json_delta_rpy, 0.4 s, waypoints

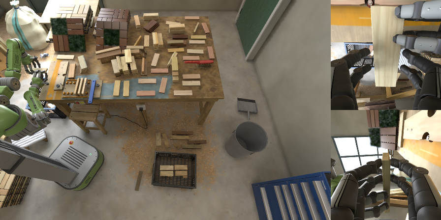R 493 379 877, 86 49 -11, -9 -6 -99, 9, tips 19 -12 146, 18 14 146, -18 13 146, -18 -12 146. L 483 448 884, -9 -6 -99, -87 -49 11, 61, tips 18 39 146, 18 -38 146, -18 -38 146, -18 39 147. Base. Camera 127 -971 2091, 40 20 -89, 47 -88 2

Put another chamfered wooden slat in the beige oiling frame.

{"right": {"position": {"x": 0.9, "y": -54.0, "z": 12.5}, "rotation": {"roll": -1.7, "pitch": 10.5, "yaw": -1.7}, "grip": 0.00, "thumb": {"thumb_x": 0.0, "thumb_y": 27.4, "thumb_z": -16.4}, "index": {"index_x": 0.0, "index_y": -39.5, "index_z": -25.1}, "middle": {"middle_x": 0.0, "middle_y": -37.1, "middle_z": -24.1}, "ring": {"ring_x": 0.0, "ring_y": 36.3, "ring_z": -23.3}}, "left": {"position": {"x": 14.7, "y": 8.4, "z": 27.8}, "rotation": {"roll": 0.2, "pitch": -0.1, "yaw": 0.1}, "thumb": {"thumb_x": 0.0, "thumb_y": -0.3, "thumb_z": 0.1}, "middle": {"middle_x": 0.0, "middle_y": 0.3, "middle_z": 0.0}, "ring": {"ring_x": 0.0, "ring_y": 0.9, "ring_z": 0.0}}, "base": {"forward": 0.1, "left": 0.2, "turn_left": 0.0}}
